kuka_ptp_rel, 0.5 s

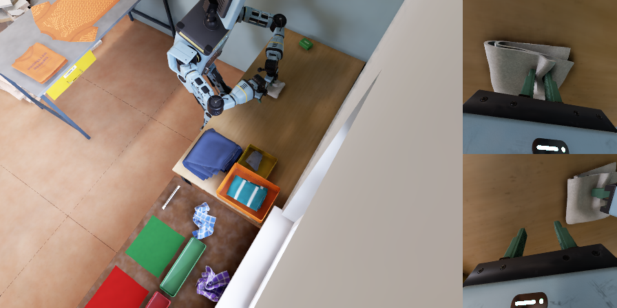R joints 103 28 -88 99 80 -77 69, 499 -55 107, 8 20 -98, -6 98 20, 56. L joints 99 30 -97 102 69 -85 74, 476 137 31, 8 13 -99, 0 99 13, 19. Torso joints 439. Base. Camera 958 -1069 1725, -23 31 -92, 84 54 -3

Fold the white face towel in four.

L: PTP_REL {A1 0.26, A2 -1.97, A3 -0.53, A4 -0.95, A5 -0.26, A6 -1.90, A7 0.95}
L: GRIP(10.3)
